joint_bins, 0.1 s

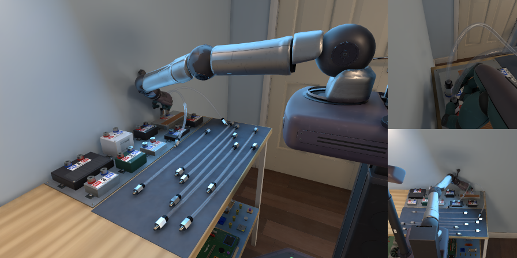R joints -2 96 -52 21 3 62 141, 787 -240 79, 50 -30 -81, -52 -86 0, 7, tips 18 31 106, 18 62 107, 7 43 74, -10 40 66, -21 39 59. Torso joints 755. Base. Camera 85 650 451, 46 -79 -40, -87 -49 -3

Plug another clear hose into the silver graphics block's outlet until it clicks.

127 127 128 130 128 127 128 10 128 128 128 128 126 128 128 128 128 128 128 128 128 128 128 128 128 128 128
